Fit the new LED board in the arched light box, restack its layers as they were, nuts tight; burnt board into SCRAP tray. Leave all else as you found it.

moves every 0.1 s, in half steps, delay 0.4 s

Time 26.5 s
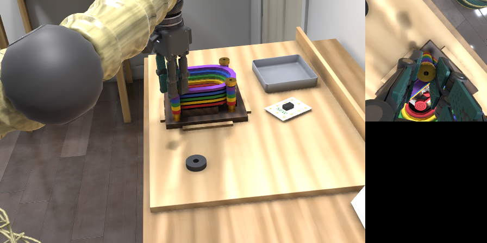C532 R491630492500600500449500586029e463561376

R500500500498606500500
R500498500498608500500e484466512
R498498502500608498500
R498500500500608498500e480464511
R498498500500608500500
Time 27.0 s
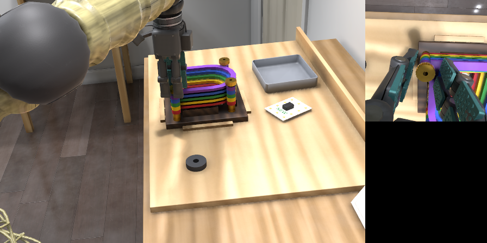C532 R491630492499600500529500596036e460555377

R500498502500608500500e477458519
R500498502498610500500
R500500502498612500500e472452526
R500498502500614498500
R498500500500614498500e465448531
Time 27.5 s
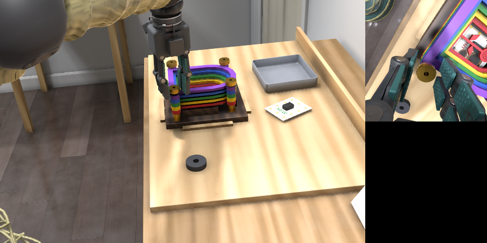C532 R491630492499600500596500526036e455545381

R498498500498616500500
R500500500498618500500e459442545
R500498502500618500500
R498498500500618500500e451440556
R498498500498616498500e450438565
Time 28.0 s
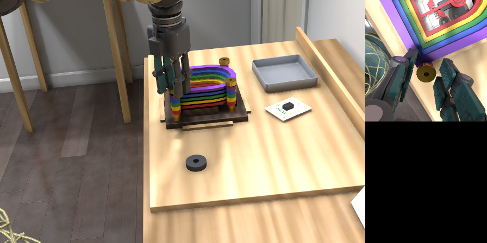C532 R491630492500600500571500429036e447532388

R500500502498616498500
R500500502500618500500e444444579
R500498500500618500500e443450583
R498498500498618500500e440454588
R498500500498616500500
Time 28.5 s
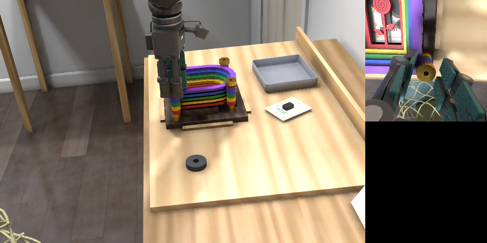C532 R491630492500600500469500405036e435515403

R500500502498610498477e444466593
R500498500498574498500
R500500500500526500500
R500500498500462500500
R500500498500408500500e544524420
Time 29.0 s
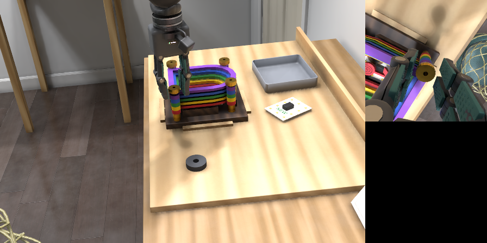C532 R491629492499600500401499484035e419502426

R500500498502384502500
R500500500502378502500e564546398
R500500502500378500500e563554402
R500500502502378502500
R500498502502378502500e561562418
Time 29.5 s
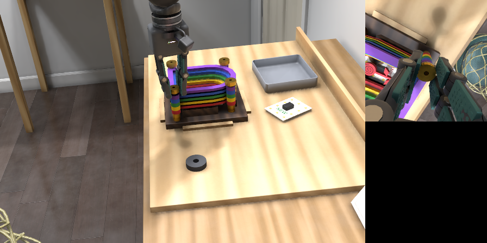C532 R491629492500600499407500464022e419502427

R500498502502380502500e557564426
R502498502502380502500e557568432
R502498502502380502500
R502498502502382500500e546564448
R499498504502382500500
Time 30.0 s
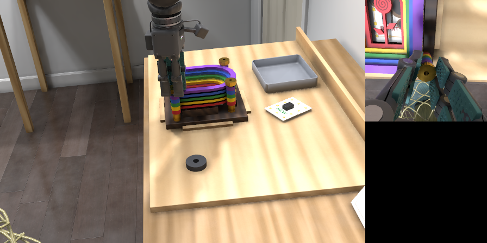C532 R491629492500600499492499400022e435516402

R500498502502384502500e540562459
R500498502502386502500
R500498502502388502500e535556471
R500498502500388502500
R500498502500390502500e527548480
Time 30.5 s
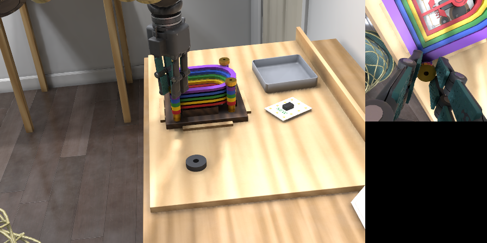C532 R491629492500600499585500448022e447532388

R500498502500390502500
R500498502500390502500e523544483
R500498502500392502500
R500498502500392502500
R498500502502390500500e518536488
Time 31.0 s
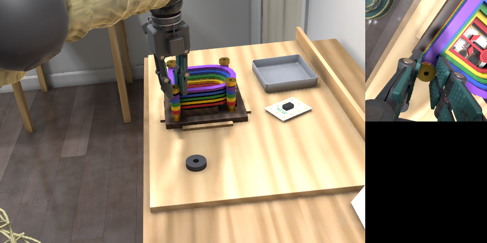C532 R491630492500600499588500547022e455545381

R498500502502390500500
R500500500500392500500e518536490
R500500502500396500500
R500498502500426500500
R498496500500468500500
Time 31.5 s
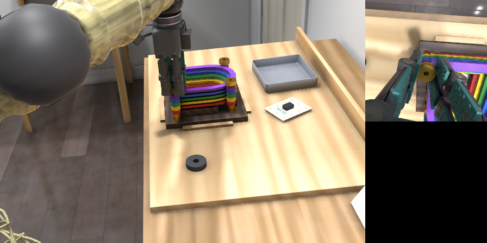C532 R491629492500600500506500600022e461556377

R498492500
R500488502
R500490502
hold
hold
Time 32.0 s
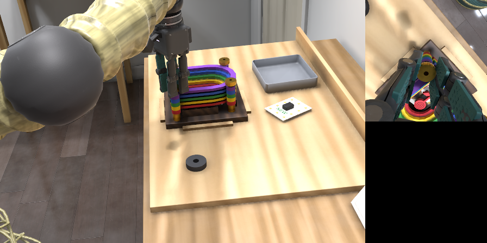C532 R491629492500600500446500584022e463562376

R502486498500546500500e494490501
R505474493500590500500e484476500
R517476480500606500500e479472493
R529484468500608500500e476478484
R540494459498610500500e477484480
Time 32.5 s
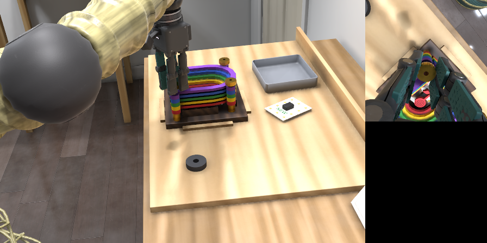C532 R491627492500600500449500586022e463561376

R543500454498610500500e479488481
R541508455498608498500e481490481
R539516457498608498500e482490483
R534532463500610498500e487492490
R528544472500610498500e491490495
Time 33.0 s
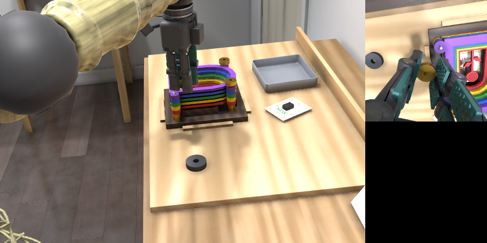C532 R498623484499600500545500589022e458555373

R517554482498606500500e495488505
R507558491498604500500e498486512
R503560496500604498500e498482516
R500558498500604498500e499480522
R498552500500594500500e500480524
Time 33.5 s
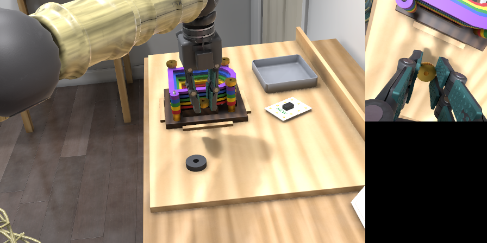C532 R507632474500600500600500508022e454553369

R498544502500580500500e503482523
R498534502500552500500e504490517
R498526500500520500523e505500509
R500516500500504500500e504504503
hold
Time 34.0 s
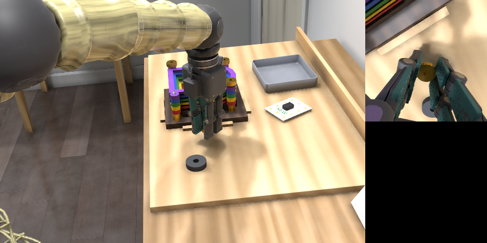C532 R508647473499600500567500426022e454549374

hold
hold
hold
R498488500
R498474500500506500500
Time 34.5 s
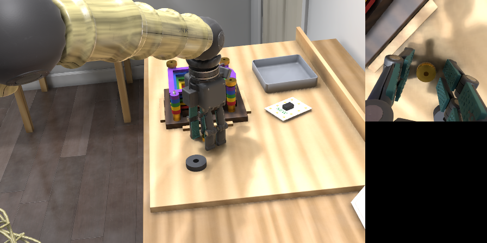C532 R508652473499600500554500416046e455548377

R500454502500538500500e481472503
R500438502498572500500e470452514
R500426502498592500500e460438522
R502422502498598498500e455434528
R506422511500598498500e456432540
R513428522500598500500e461434557
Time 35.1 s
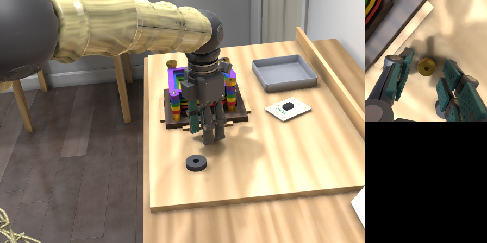C532 R508647473499600500544500410046e452545377

R523442538500598500500e474438579
R531458553498598500500e485442599
R537476562498600500500e495452613
R541490565500600500500e499462619
R539498562500598498500e497470619
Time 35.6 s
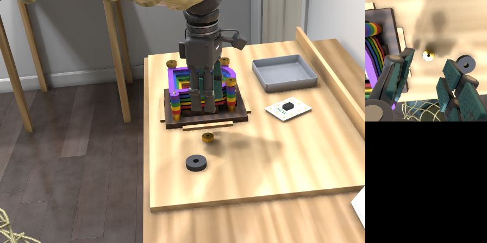C532 R510627475500600500458500409046e441528386

R536500558500598498500e495476615
R526500544500598498500e487478603
R518502529500592498500e481480586
R508500513500558498500e485488550
Re493496517
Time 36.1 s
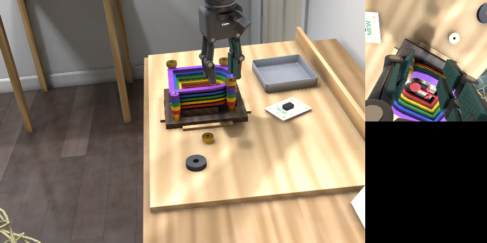C532 R519621491499600500402499479046e439516416

R500498498500502500500
R500500498500500500500
R498502502
R498512500
R498524498
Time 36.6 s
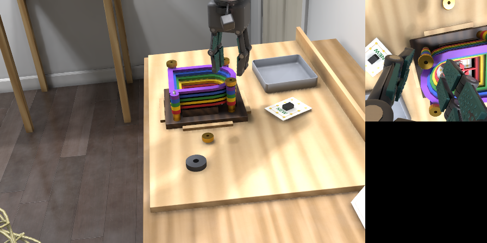C532 R524621498500600500409500540046e436512434

R498532498
R500534500e514510502
R500528500e514510500
R500524500500500500467e510506501
Re506502503
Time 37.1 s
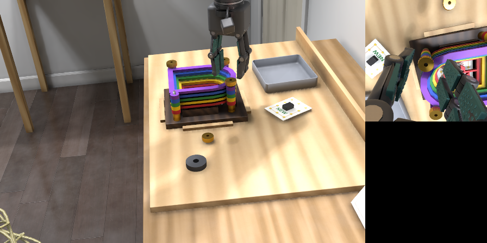C532 R524623498500600500409500541046e437512435

R498504502
hold
hold
hold
R498500500500492500500
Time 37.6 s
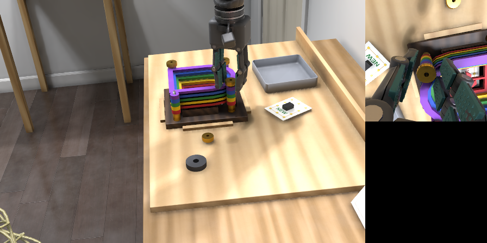C532 R524630498500600500409500540025e440514435

R498500500500450500500e518516462
R498500502500404500500
R498500500502382502500e542540421
R498500502502378502500e546548418
R498500502502378502500
